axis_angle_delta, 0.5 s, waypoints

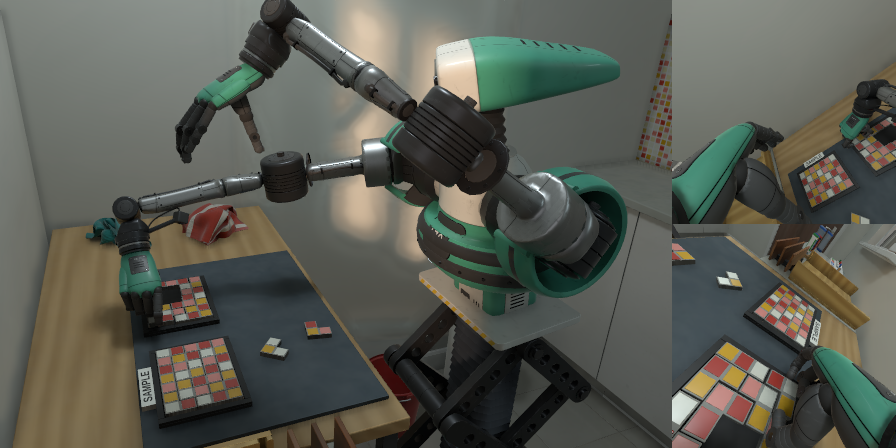R 613 -235 29, -7 -1 -100, 0 100 -1, 27, tips 16 18 107, 17 76 108, 6 45 63, -10 43 56, -22 42 51. L 490 -87 407, 0 0 -100, -100 0 0, 96, tips 15 12 123, 21 -106 124, 4 -106 125, -13 -107 122, -28 -104 102. Base. Camera 652 770 648, -36 -85 -39, -92 38 2

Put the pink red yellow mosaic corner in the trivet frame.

right position: -1.5 0.7 1.6; rotation: 0.03 -0.94 -0.34 2.8; gripper: 3.6; thumb: -0.1 -0.6 0.6; index: -0.1 0.6 0.5; middle: 0.0 -0.1 0.9; ring: 0.0 -0.1 0.5; little: 0.0 -0.2 0.4
left position: 0.0 0.0 0.0
base: 0.0 0.0 0.0
